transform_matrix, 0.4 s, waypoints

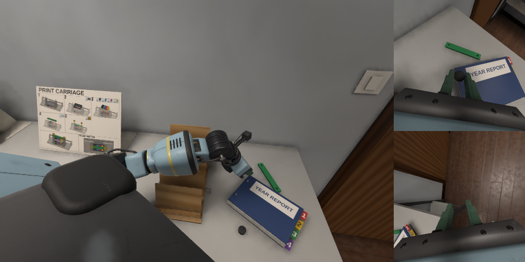R 416 -313 96, 49 -7 -87, -62 -73 -29, 30. L 572 190 96, 55 -30 -78, -49 -87 0, 24. Base. Head 40 38. Camera 122 55 620, 60 50 -62, 64 -77 0
right matrix: 0.615 -0.619 0.488 0.416 -0.678 -0.731 -0.072 -0.313 0.402 -0.286 -0.870 0.096; gripper: 0.030
left matrix: 0.682 -0.487 0.545 0.572 -0.380 -0.874 -0.304 0.190 0.624 0.000 -0.781 0.096; gripper: 0.024
base: 0.000 0.000 0.000
head: 0.694 0.670

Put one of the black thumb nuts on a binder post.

right matrix: 0.615 -0.619 0.488 0.415 -0.678 -0.731 -0.072 -0.313 0.402 -0.287 -0.870 0.096
left matrix: 0.676 -0.493 0.548 0.572 -0.384 -0.870 -0.309 0.186 0.629 -0.001 -0.777 0.091; gripper: 0.000
